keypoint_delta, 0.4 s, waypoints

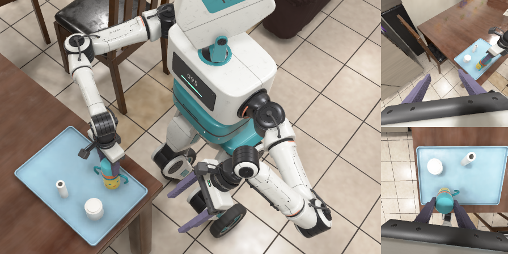R -164 1434 716, 0 100 0, -66 0 75, 56. L 56 1194 468, -57 81 -18, -30 0 95, 89. Base. Camera 1571, 6 85 52, 100 -7 0

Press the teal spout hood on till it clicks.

R500500500511499487489500513 L500500500 B500500500
